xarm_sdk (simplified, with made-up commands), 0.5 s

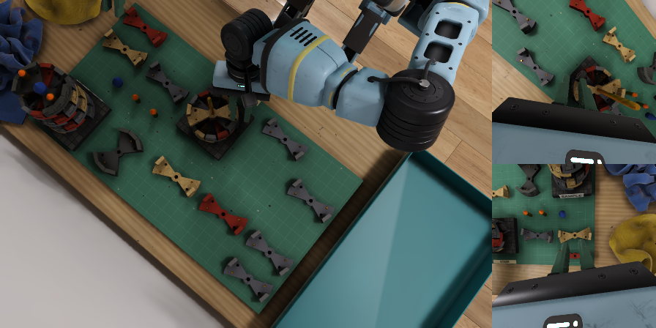R 481 -290 160, 42 9 -90, 20 -98 0, 18. L 483 58 124, 37 21 -90, 52 -85 2, 18. Base. Camera 689 250 1080, -14 -12 -98, -63 77 -1
right.set_servo_cartesian([481.2, -289.9, 160.3, -180.0, -25.7, 11.5])
right.set_gripper_position(142)
left.set_servo_cartesian([483.4, 58.0, 124.1, 178.9, -25.4, 31.8])
left.set_gripper_position(139)
base.move(0.0, 0.0, 0.0)

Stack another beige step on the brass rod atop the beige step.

right.set_servo_cartesian([481.2, -288.8, 160.5, -180.1, -25.6, 11.6])
left.set_servo_cartesian([556.3, 122.4, 126.7, 178.7, -25.3, 15.2])
base.move(-0.2, -0.1, 0.0)
